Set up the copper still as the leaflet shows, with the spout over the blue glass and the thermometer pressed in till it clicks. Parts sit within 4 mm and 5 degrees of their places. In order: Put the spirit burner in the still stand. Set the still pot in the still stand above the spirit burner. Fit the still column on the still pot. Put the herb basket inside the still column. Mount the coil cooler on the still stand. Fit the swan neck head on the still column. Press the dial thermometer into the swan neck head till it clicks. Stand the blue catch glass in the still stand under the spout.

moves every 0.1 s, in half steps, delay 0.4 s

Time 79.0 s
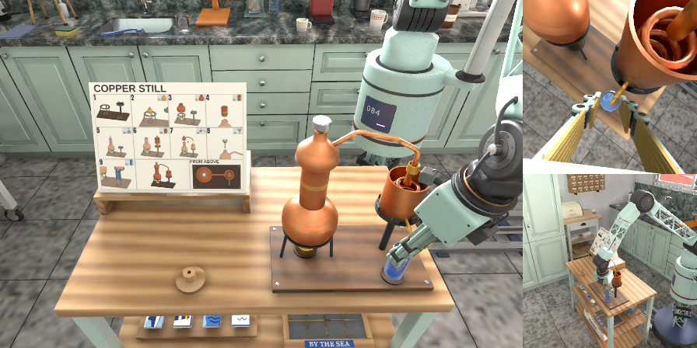C540 R579642353487597522586500552041e603465403

R502514499498500501510
R500508500
hold
hold
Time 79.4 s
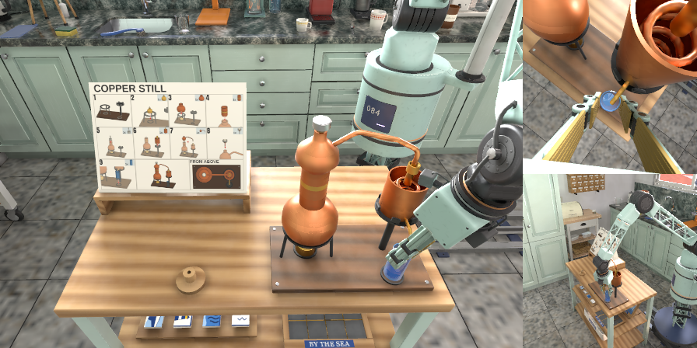C540 R579644353486596523586500552041e603466402

hold
hold
hold
R503488493
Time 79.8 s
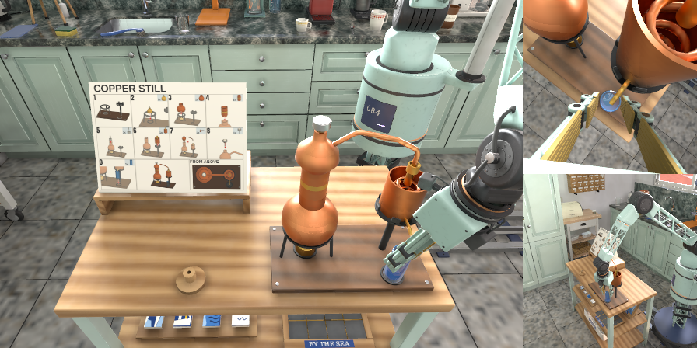C540 R580645353486597522586500552051e603467401

R506476487
R514458477
R523450465
R538458440
R550474421
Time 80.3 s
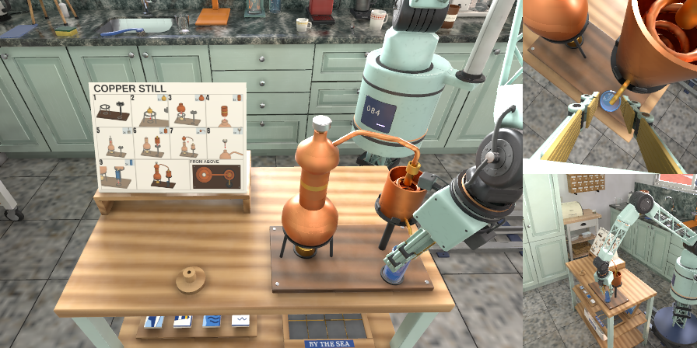C540 R580644353486597522586500552051e603466401

R553484414503500501500
R548484424
R532484445
R520488467
